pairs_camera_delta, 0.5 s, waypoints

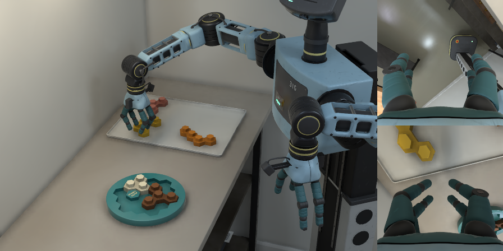R -170 2 2138, 2 86 51, 84 26 -47, 30, tips 18 -23 131, 19 23 131, -19 23 131, -19 -23 131. L 240 172 1379, 2 86 51, -29 -49 82, 112, tips 19 66 131, 19 -66 131, -19 -66 131, -19 66 131. Base. Camera 1174, -1 -86 -51

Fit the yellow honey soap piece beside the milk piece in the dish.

R: position x=-1 y=-49 z=+112 rotation rx=+0.3 ry=-2.7 rz=-1.3 grip=-1 thumb thumb_x=+0 thumb_y=+0 thumb_z=+0 index index_x=+0 index_y=+0 index_z=+0 middle middle_x=+0 middle_y=+0 middle_z=+0 ring ring_x=+0 ring_y=+0 ring_z=+0 | L: position x=+0 y=+0 z=+0 rotation rx=-0.1 ry=+0.0 rz=+0.0 | base forward=+0 left=+0 turn_left=+0.0
